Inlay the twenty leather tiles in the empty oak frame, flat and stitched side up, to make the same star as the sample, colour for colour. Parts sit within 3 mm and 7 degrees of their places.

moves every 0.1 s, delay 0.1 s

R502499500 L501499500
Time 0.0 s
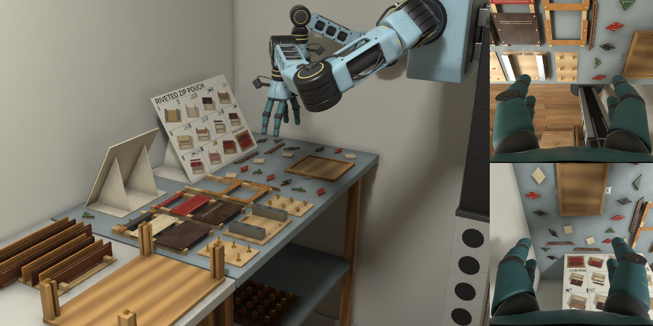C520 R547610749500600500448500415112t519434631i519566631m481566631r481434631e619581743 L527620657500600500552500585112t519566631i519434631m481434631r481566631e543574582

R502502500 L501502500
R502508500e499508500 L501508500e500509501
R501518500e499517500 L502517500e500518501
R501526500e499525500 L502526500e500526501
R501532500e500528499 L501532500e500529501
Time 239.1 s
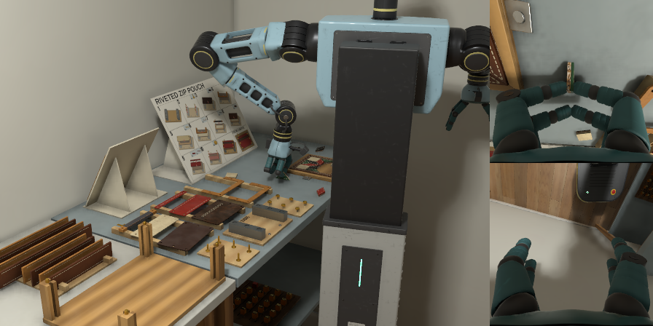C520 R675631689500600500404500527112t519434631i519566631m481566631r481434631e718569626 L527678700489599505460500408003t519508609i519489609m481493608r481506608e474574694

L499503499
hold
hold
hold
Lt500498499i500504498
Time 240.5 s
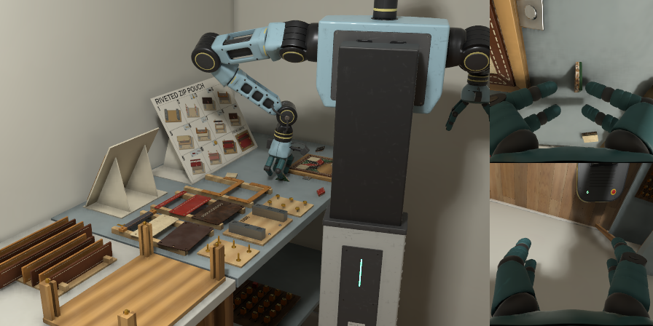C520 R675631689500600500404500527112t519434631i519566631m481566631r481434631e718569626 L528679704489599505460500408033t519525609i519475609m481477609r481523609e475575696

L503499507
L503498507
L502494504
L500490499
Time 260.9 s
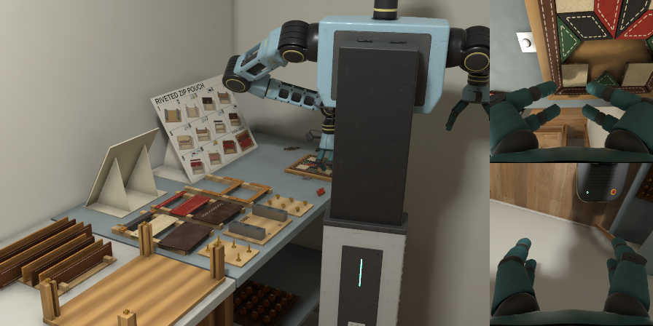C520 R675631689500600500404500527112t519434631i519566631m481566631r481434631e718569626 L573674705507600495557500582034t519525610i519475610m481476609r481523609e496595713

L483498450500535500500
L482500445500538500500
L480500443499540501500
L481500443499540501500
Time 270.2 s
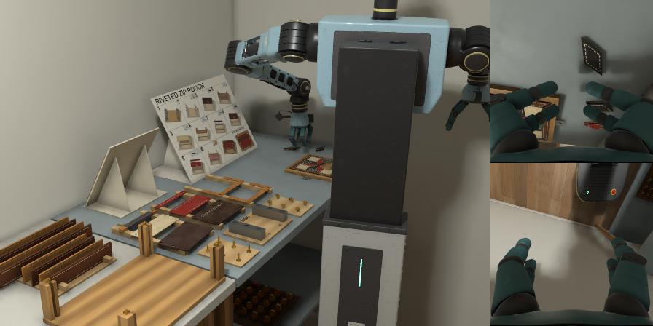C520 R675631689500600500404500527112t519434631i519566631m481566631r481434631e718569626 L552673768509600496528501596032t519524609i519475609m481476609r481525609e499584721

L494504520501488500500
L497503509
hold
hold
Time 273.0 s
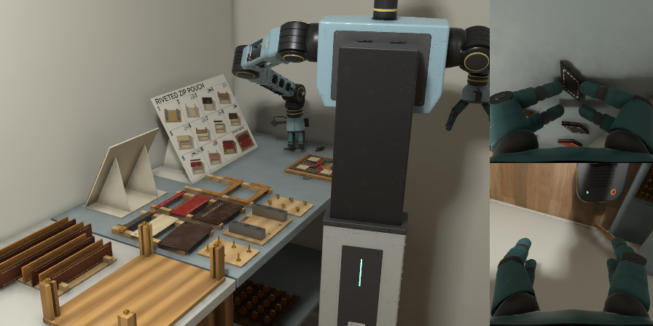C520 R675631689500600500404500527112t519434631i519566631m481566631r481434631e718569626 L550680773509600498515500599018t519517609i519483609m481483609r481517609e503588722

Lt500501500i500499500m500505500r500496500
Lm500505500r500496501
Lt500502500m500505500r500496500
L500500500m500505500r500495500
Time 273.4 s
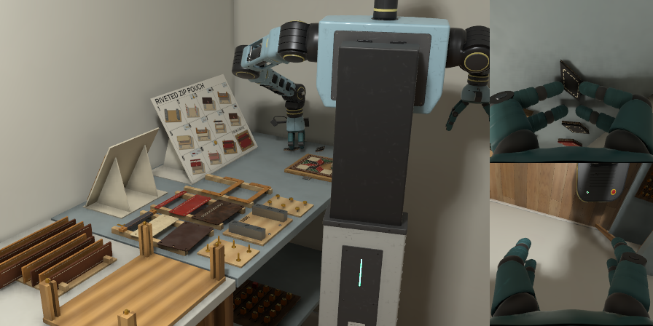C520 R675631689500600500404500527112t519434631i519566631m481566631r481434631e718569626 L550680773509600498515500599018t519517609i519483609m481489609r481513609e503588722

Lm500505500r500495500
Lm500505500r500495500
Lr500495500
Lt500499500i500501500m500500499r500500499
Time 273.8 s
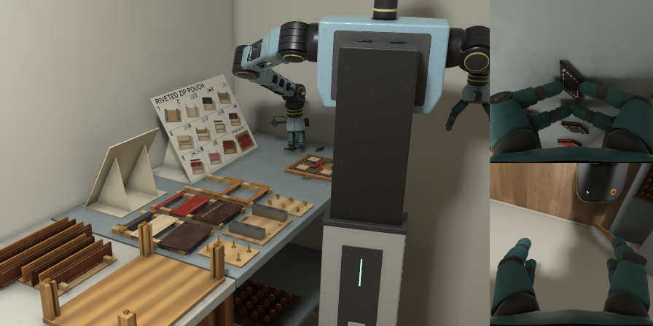C520 R675631689500600500404500527112t519434631i519566631m481566631r481434631e718569626 L551680774509600498515500599017t519516609i519483608m481494609r481508609e504588722

Lt500498499i500503499m500502498r500498498
Lt500497498i500504498m500503497r500497497
Li500504498
L500498499t500498499m500504498
L500494499t500498500i500503499r500496498
L502488494500499500500t500497499i500504498m500505497r500496497
L507482486500497500500i500505498r500495497
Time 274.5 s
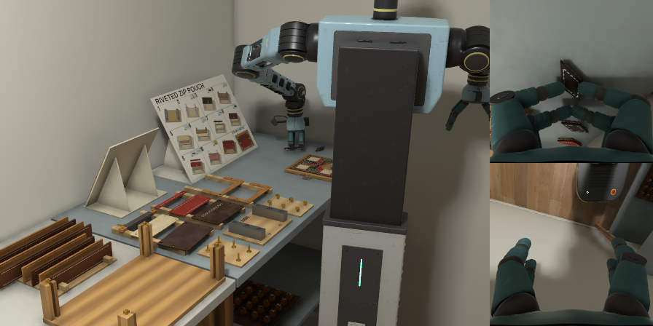C520 R675631689500600500404500527112t519434631i519566631m481566631r481434631e718569626 L551679774509600498515500599014t519515608i519485608m481495608r481507608e503588722

L515480473500493500500t500496498i500506497m500506496r500494496
L524480461500490500500
L531485450500487500500
L536491442500485500500
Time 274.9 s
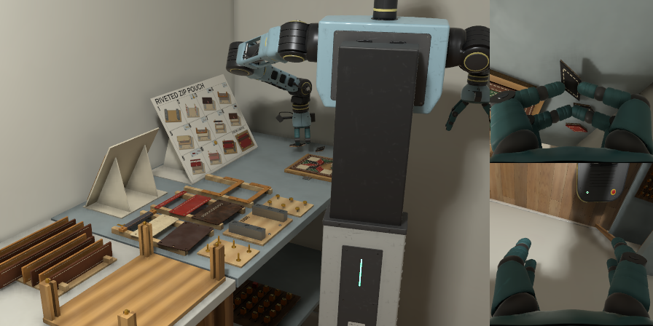C520 R675631689500600500404500527112t519434631i519566631m481566631r481434631e718569626 L556673765509600500507500600014t519515608i519485608m481495608r481507608e499585721

L538496438499484500500
L539499436499484499500
L536503441499485499500
L532508449499487499500e513513503
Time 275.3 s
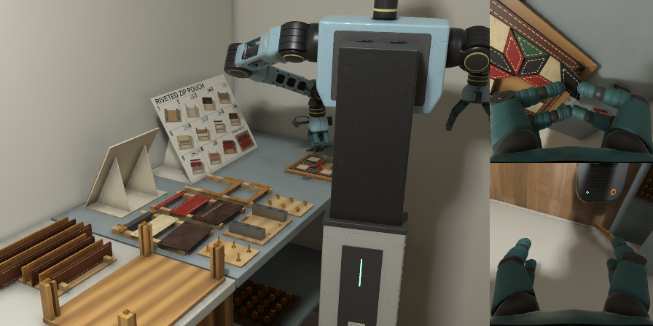C520 R675631689500600500404500527112t519434631i519566631m481566631r481434631e718569626 L570672742509600502486499599014t519515608i519485608m481495608r481507608e498587719

L524511462499490500500
L515510474499494500500
L508507485
hold
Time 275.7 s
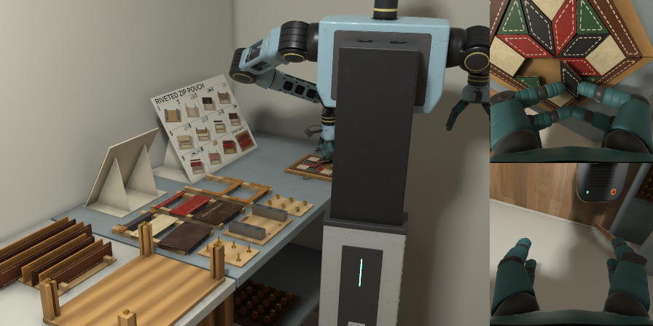C520 R675631689500600500404500527112t519434631i519566631m481566631r481434631e718569626 L576675732508600502478500597014t519515608i519485608m481495608r481507608e502590720

hold
hold
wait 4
L499500499500499500500
L499501499
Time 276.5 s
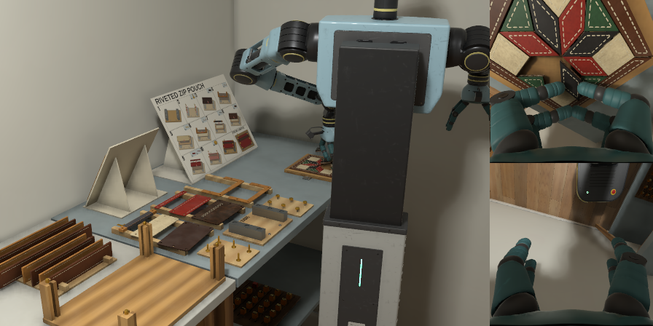C520 R675631689500600500404500527112t519434631i519566631m481566631r481434631e718569626 L577675731509600502477500597014t519515608i519485608m481495608r481507608e502591720

L500503499
L500505499
L500506499
L500505500
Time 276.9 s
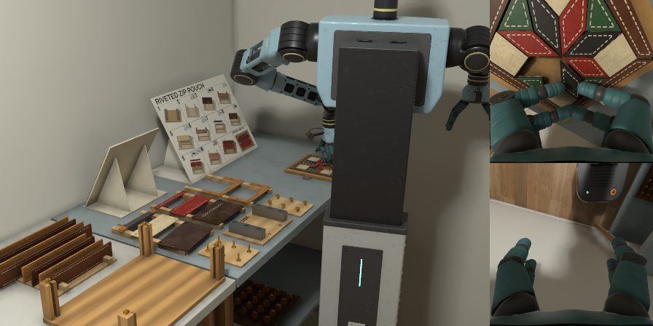C520 R675631689500600500404500527112t519434631i519566631m481566631r481434631e718569626 L577677731509600502477500597014t519515608i519485608m481495608r481507608e503592720

L500503500
L499502500501499500500
hold
L499500499
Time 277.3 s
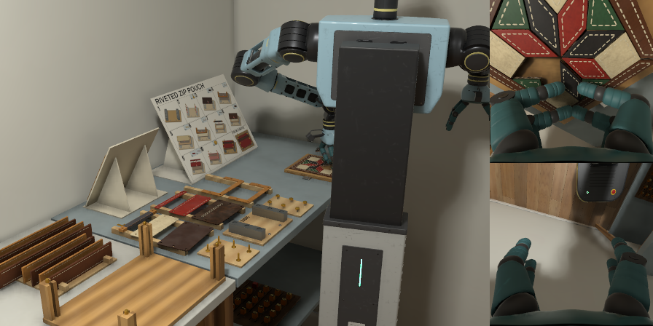C520 R675631689500600500404500527112t519434631i519566631m481566631r481434631e718569626 L577678731509600502476500597014t519515608i519485608m481495608r481507608e503592720

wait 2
Lt500498499i500503498m500503498r500497498
L500498500t500499500i500499500m500499500r500499500
Lt500502500i500498500m500498500r500502500
L499496499t500505500i500495500m500496500r500504500
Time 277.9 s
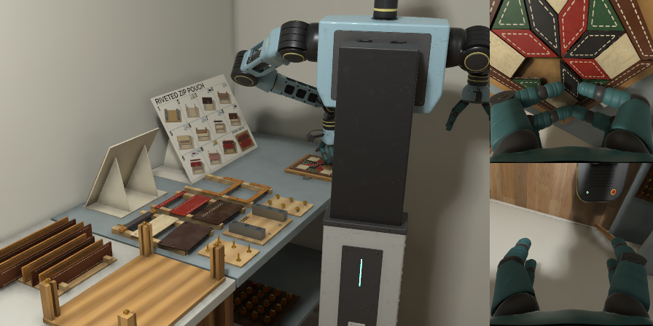C520 R675631689500600500404500527112t519434631i519566631m481566631r481434631e718569626 L577678731509600502476500597014t519514608i519484609m481494609r481507609e503592720

L499494499t500511501i500491501m500485500r500515500
L499491501m500482501r500516501
L502488508500496499500t500506501r500514501
L505487517500490497500
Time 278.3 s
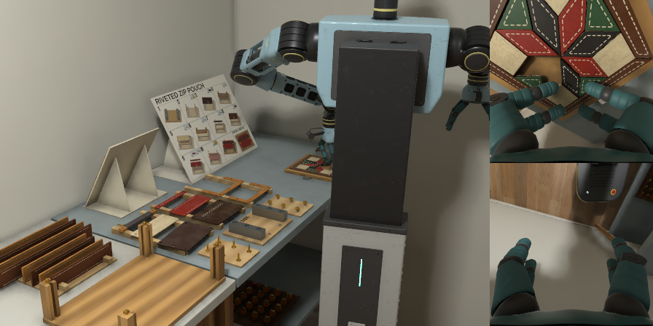C520 R675631689500600500404500527112t519434631i519566631m481566631r481434631e718569626 L577676732509600503476500597031t519524609i519477609m481481609r481520609e503592720

L509490530501483496500m500496500
L512494541502477495500
L515497551503472494500
L516499557504469494500
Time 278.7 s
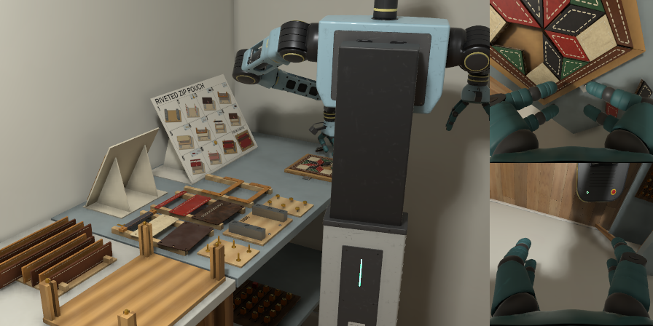C520 R675631689500600500404500527112t519434631i519566631m481566631r481434631e718569626 L581673745513599506453500588034t519525610i519475609m481475610r481525610e505592721

L517499559505467494500e525505510
L517499558506467495500
L515499551506471495500
L512499542505476496500
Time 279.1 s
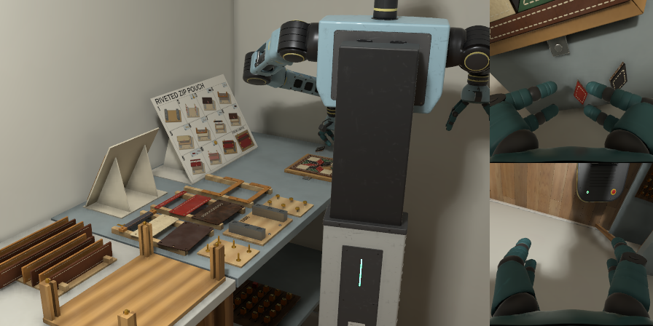C520 R675631689500600500404500527112t519434631i519566631m481566631r481434631e718569626 L587673762514598515427500568034t519525610i519475609m481475610r481525610e512593724

L508500529504484497500
L504501518503490499500
L502501509502495499500
hold
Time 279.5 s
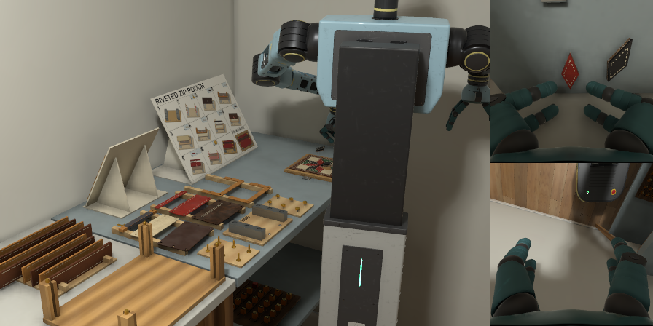C520 R675631689500600500404500527112t519434631i519566631m481566631r481434631e718568626 L590673772514597521415500553034t519525610i519475609m481475610r481525610e519595725

L500500501501499500500
hold
L499499499
hold
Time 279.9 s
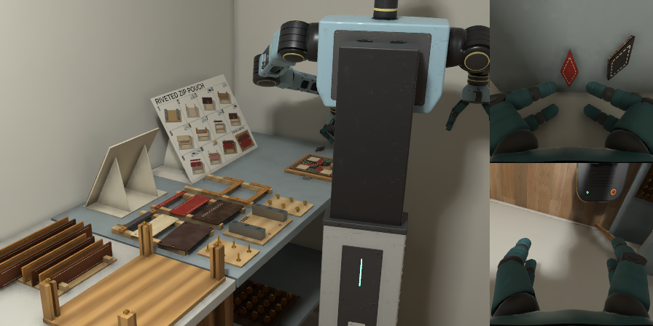C520 R675631689500600500404500527112t519434631i519566631m481566631r481434631e718568626 L590673773513597522415500552034t519525610i519475609m481475610r481525610e519595725

hold
hold
L499500499
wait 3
L500503498500501500500
L501507497500502500500t500498499i500503499m500503499r500497499
L502511497i500502499r500498499
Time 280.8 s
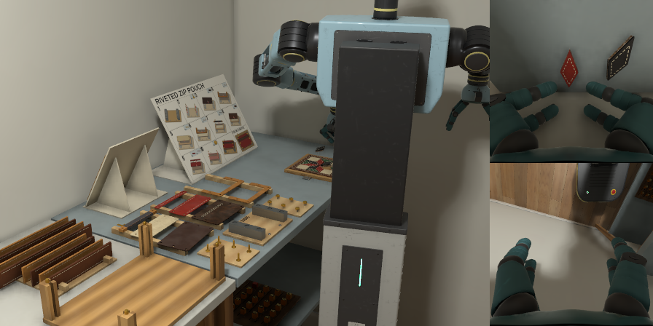C520 R675631689500600500404500527112t519434631i519566631m481566631r481434631e718568626 L590673773513597522415500552034t519525610i519475609m481475610r481525610e519595725

L501512498500502500500i500503499r500497499
L500511498i500501500m500501500r500499500
L500510499
L500507499
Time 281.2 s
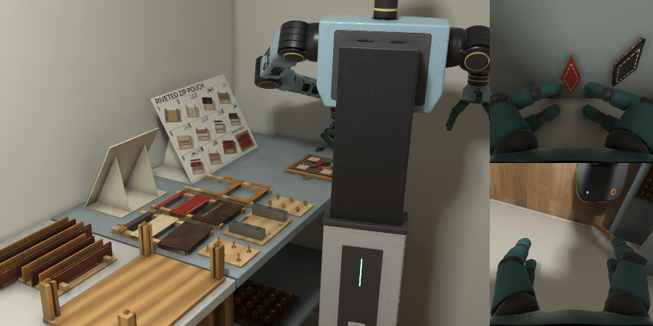C520 R675631689500600500404500527112t519434631i519566631m481566631r481434631e718569626 L591678772514597521416500554029t519523609i519478609m481477609r481523609e521597725

hold
L499501499
hold
hold
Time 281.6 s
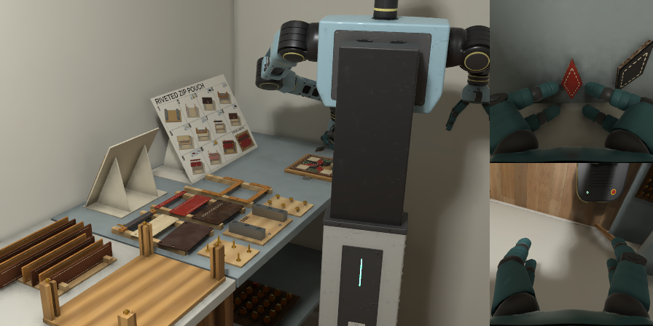C520 R675631689500600500404500527112t519434631i519566631m481566631r481434631e718568626 L591679772514597521416500554030t519523609i519477609m481477609r481523609e521597725

hold
Lt500495500i500505500m500505500r500495500
hold
Li500505500m500505500r500495500
Lt500495500i500505500m500505500r500495500
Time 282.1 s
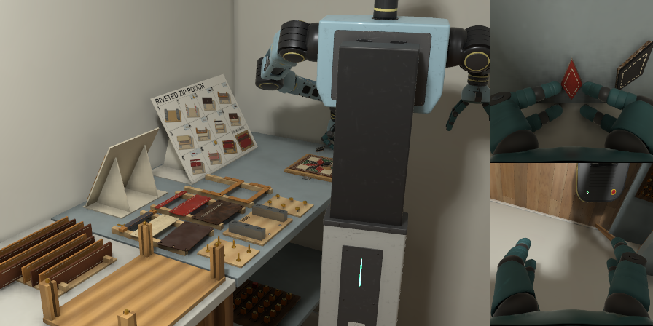C520 R675631689500600500404500527112t519434631i519566631m481566631r481434631e718568626 L591679772514597522416500554022t519519609i519481609m481481609r481519609e521597725

Lt500495500i500505500m500505500r500495500
Lt500499500i500500501m500505500r500495500
Lt500502500i500499500m500505500r500495500
Lm500505500r500495500
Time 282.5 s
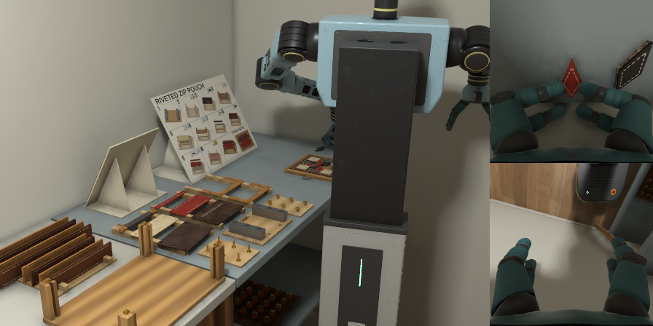C520 R675631689500600500404500527112t519434631i519566631m481566631r481434631e718568626 L591679772514597522416500554016t519516609i519484609m481486609r481514609e521597725

Lm500505500r500495500
Lm500505500r500495500
Lm500505500r500495500
Lm500505500r500495500
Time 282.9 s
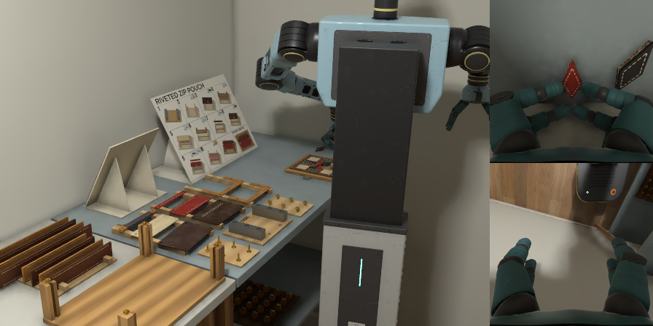C520 R675631689500600500404500527112t519434631i519566631m481566631r481434631e718569626 L591679772514597521416500554019t519518609i519483609m481492609r481508609e521597725

Lt500499500i500502500m500501499r500499499
Lt500498499i500504498m500502497r500498497
Li500503498m500501497r500499497
L499496499t500498499i500503499m500502498r500498498
L499492498500501499500
L497485490500507499500
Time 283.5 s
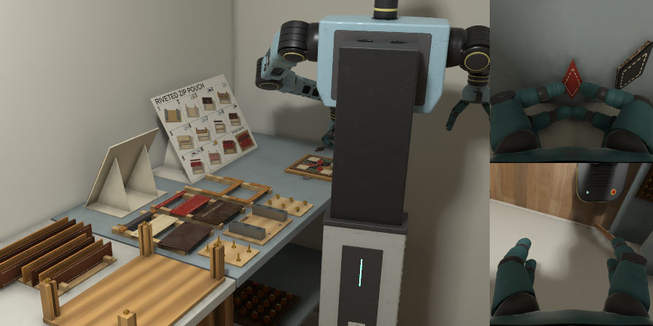C520 R675631689500600500404500527112t519434631i519566631m481566631r481434631e718569626 L591679772514597521416500554016t519517608i519485608m481493608r481507608e521597725

L494481478500514500500
L490481462500525500500
L487485448500534500500i500503499m500502499r500498499e464486493
L484491437500542500500t500498499i500504498m500503498r500497498e462485490
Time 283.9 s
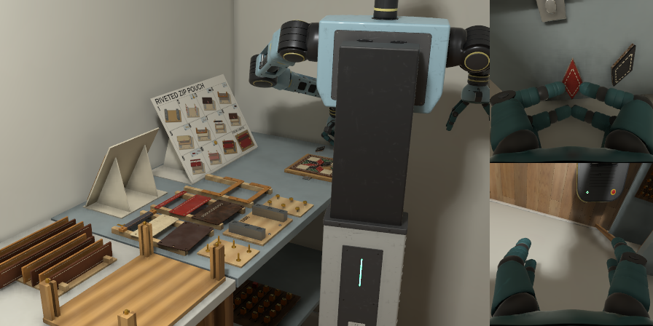C520 R675631689500600500404500527112t519434631i519566631m481566631r481434631e718568625 L589673764518597519428500569016t519517608i519485608m481493608r481507608e511594723

L483496430499546500500t500497499i500504497
L482499427499549500500i500505497m500504498r500496498
L483501428499548500500t500496498i500506496m500504497r500496497
L485505436499543500500m500505497r500495497
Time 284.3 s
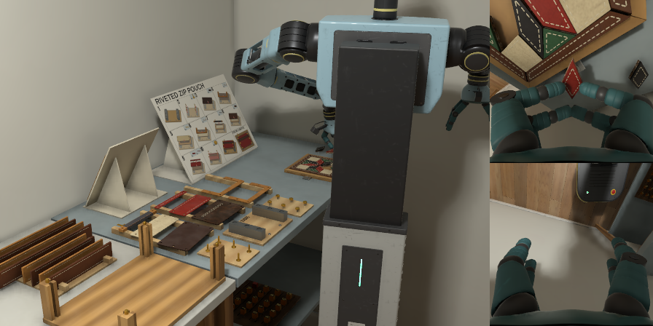C520 R675631689500600500404500527112t519434631i519566631m481566631r481434631e718569626 L583671742525596508472499596015t519517609i519485609m481494608r481506608e499590719

L487508447499535501500
L491509462499525501500
L495507476499516500500
L497504487
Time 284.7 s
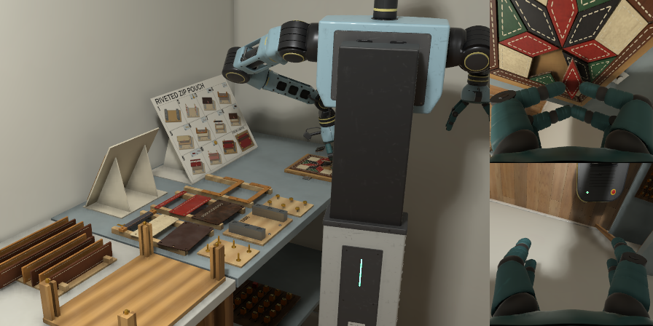C520 R675631689500600500404500527112t519434631i519566631m481566631r481434631e718569626 L580673726526597499508499600015t519517608i519485609m481494608r481506608e496589716

L498502494t500497498i500504497m500503498r500497498
Lt500498499i500503498m500501499r500499499
hold
hold
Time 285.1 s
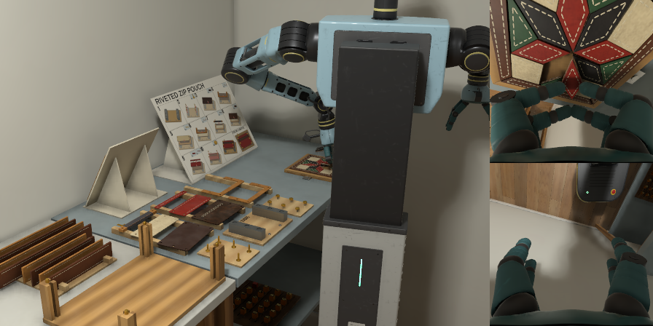C520 R675631689500600500404500527112t519434631i519566631m481566631r481434631e718569626 L579674723526597496515500599015t519517608i519485608m481494608r481506608e496589716

Lm500502499
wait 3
L499501499500499500500
L499503499
L499505499
L500506499500501500500
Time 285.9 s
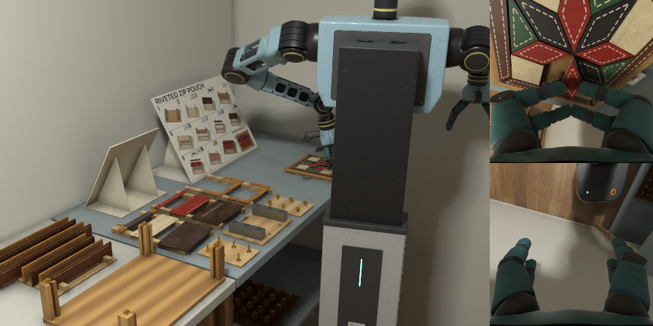C520 R675631689500600500404500527112t519434631i519566631m481566631r481434631e718569626 L579675723526597496514500599015t519517608i519485608m481494608r481506608e496590716

L500505499500502500500
L501503499
hold
hold
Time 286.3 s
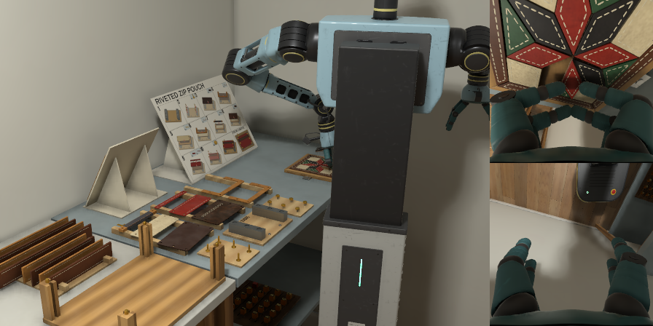C520 R675631689500600500404500527112t519434631i519566631m481566631r481434631e718569626 L579677723526597496516500599015t519517608i519485608m481494608r481506608e497590716

hold
Lt500499500i500502499
L499498499i500501500m500501500r500499500
Lt500501500i500499500m500499500r500501500
L499497500t500503500i500496500m500497500r500504500
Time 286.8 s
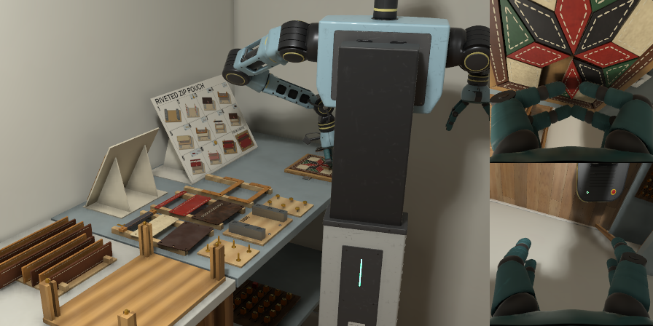C520 R675631689500600500404500527112t519434631i519566631m481566631r481434631e718569626 L579677723526597496516500599015t519517609i519485609m481493608r481507608e497591716

L499494500t500506500i500494500m500494500r500506500e500495503
L499491501500499500500t500508501i500491500m500484500r500516500
L498490508500493501500t500505501i500493501m500485501r500515501
L497491518500486502500
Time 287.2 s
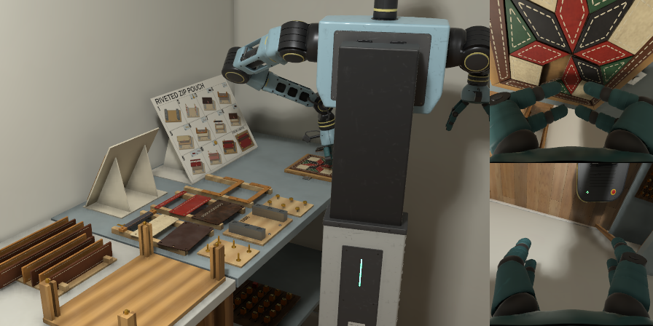C520 R675631689500600500404500527112t519434631i519566631m481566631r481434631e718569626 L579674724525597496514500599030t519524609i519477609m481482609r481519609e496589717

L495494532500475503500m500494500
L494497544500466504500m500497500
L493498554500458505500
L492499560499453505500
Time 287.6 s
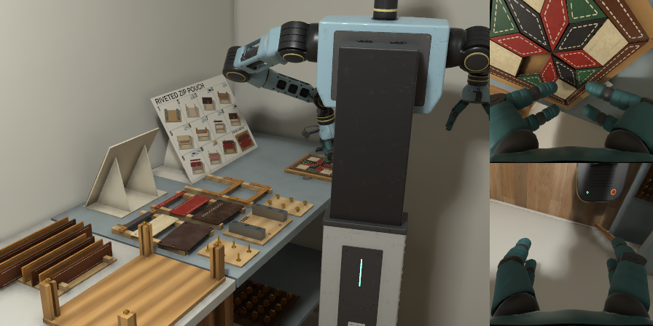C520 R675631689500600500404500527112t519434631i519566631m481566631r481434631e718569626 L578673735522598503485501599032t519524610i519476609m481476609r481524609e497589717

L492499563498451505500e520503512
L492499565498450505500
L492499565497449505500
L492499563497451504500
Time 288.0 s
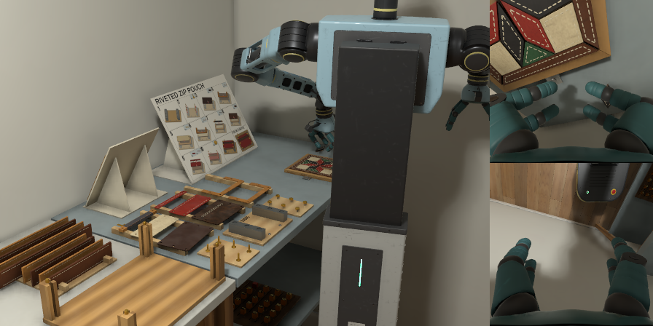C520 R675631689500600500404500527112t519434631i519566631m481566631r481434631e718569626 L575673756512599510434501575032t519524610i519476609m481475609r481524609e503590721

L493499556497457503500
L494501545497465502500
L495502531498475501500
L496503519499484501500
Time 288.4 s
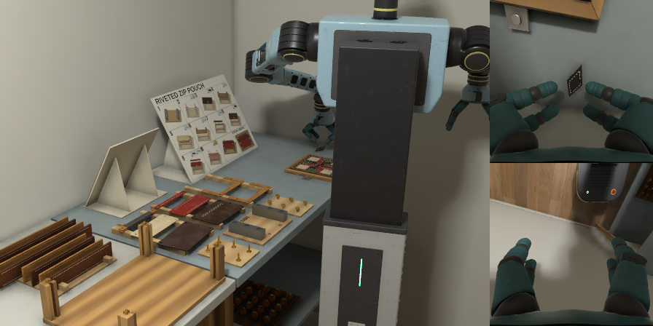C520 R675631689500600500404500527112t519434631i519566631m481566631r481434631e718569626 L573673775504600508407501536032t519524610i519476609m481475609r481524609e513592725

L498502509
hold
hold
L500500499501500500500
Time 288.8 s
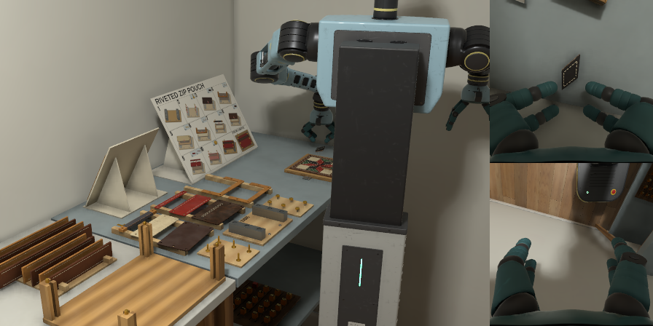C520 R675631689500600500404500527112t519434631i519566631m481566631r481434631e718568625 L572674778502600508403500526032t519524610i519476609m481475609r481524609e517593726

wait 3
L499499499
hold
hold
L500503499500502500500t500499499i500502499m500502499r500498499
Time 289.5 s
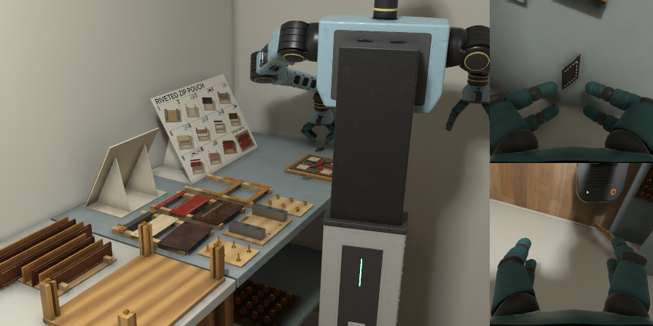C520 R675631689500600500404500527112t519434631i519566631m481566631r481434631e718568626 L572674778502600509403500526032t519524610i519476609m481475609r481524609e517593726

L501507498500503500500t500497498i500504498m500505498r500496498
L501511497500504500500t500499499i500501499m500502499r500499499
L501512497500503500500t500498499i500504499m500504499r500496499
L500511498i500501500m500501500r500499500
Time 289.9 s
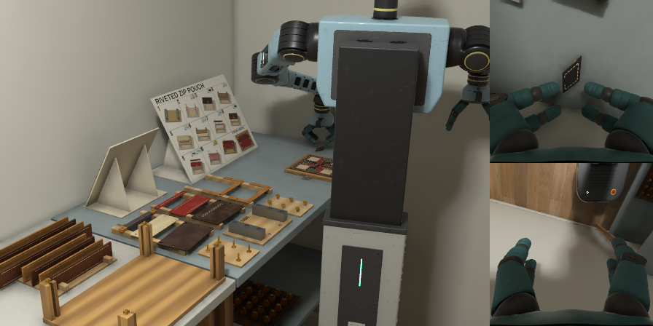C520 R675631689500600500404500527112t519434631i519566631m481566631r481434631e718568626 L573677778502600508404500529028t519523608i519478608m481478608r481522608e518593726

L500509499t500498499i500504499m500503499r500497499
L500506499t500500501i500499501m500499501r500501501
L500504499
hold
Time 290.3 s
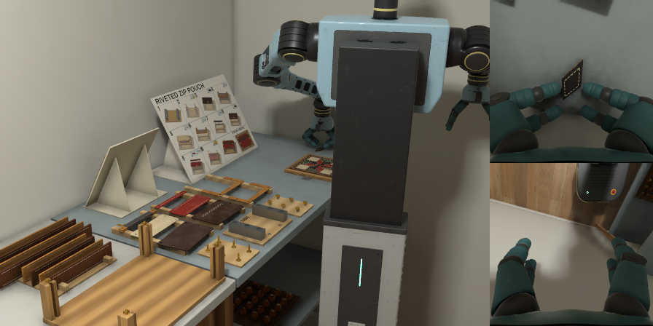C520 R675631689500600500404500527112t519434631i519566631m481566631r481434631e718568626 L573680778502600508405500530025t519521608i519480608m481480608r481520608e519595725

hold
hold
Lt500495500i500505500m500505500r500495500
hold
Lt500495500i500505500
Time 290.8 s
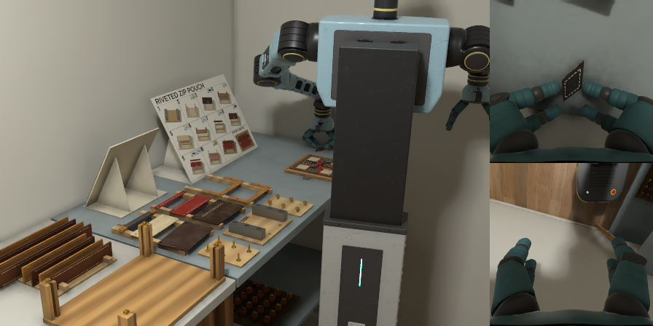C520 R675631689500600500404500527112t519434631i519566631m481566631r481434631e718568626 L573680778502600508405500530021t519519609i519481609m481481609r481519609e519595725

Lt500495500i500505500m500505500r500495500
Lt500495500i500505500m500505500r500495500
Lt500501500i500499500
Lt500502500i500499500m500505500r500495500
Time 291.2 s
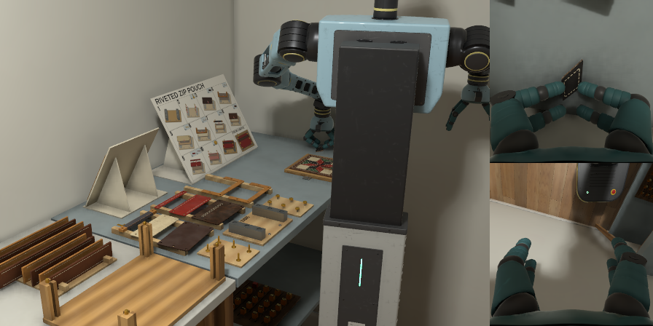C520 R675631689500600500404500527112t519434631i519566631m481566631r481434631e718568626 L573680778502600508405500530014t519515609i519485609m481487609r481513609e519595725

Lm500505501r500495501
Lm500505500r500495500
Lm500505500r500495500
Lm500505500r500495500
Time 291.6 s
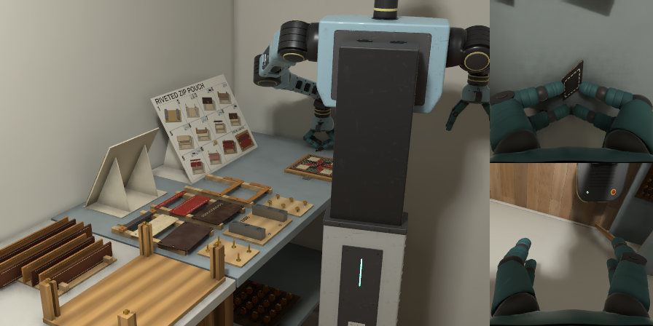C520 R675631689500600500404500527112t519434631i519566631m481566631r481434631e718569626 L573680778502600508405500530017t519517609i519484609m481491609r481509609e520595725

Lt500498499i500502499m500501499r500499499
Lt500496498i500505498m500503497r500497497
hold
L499499500
L499496500t500497499i500505498m500504498r500496498
L499491498500501500500t500496498i500506497m500504497r500496497
